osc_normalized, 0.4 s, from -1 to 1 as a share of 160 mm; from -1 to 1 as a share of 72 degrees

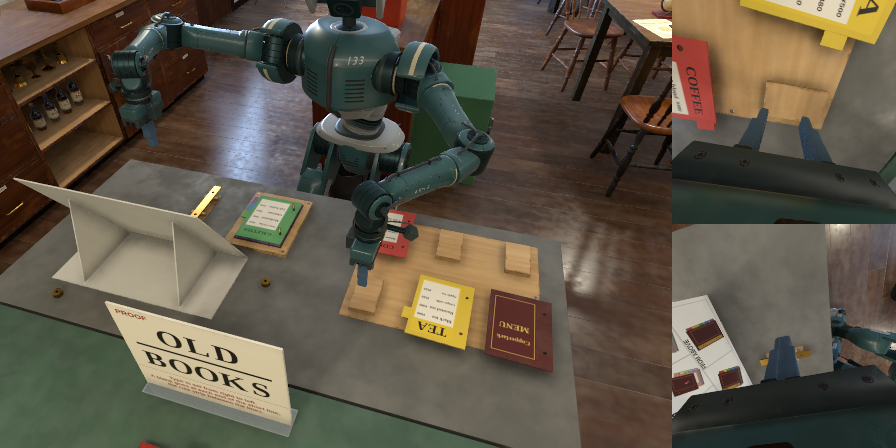R 467 -370 173, -1 0 -100, -99 -14 1, 0. L 560 285 63, -1 -1 -100, 100 10 -1, 44. Base. Camera 1203 509 820, -67 -31 -67, -42 91 1

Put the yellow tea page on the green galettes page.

[0.000, 0.000, 0.000, 0.000, 0.000, 0.000, 1.00, 0.114, 0.483, -0.049, -0.003, 0.002, -0.008, 0.20, 0.000, 0.000, 0.000]
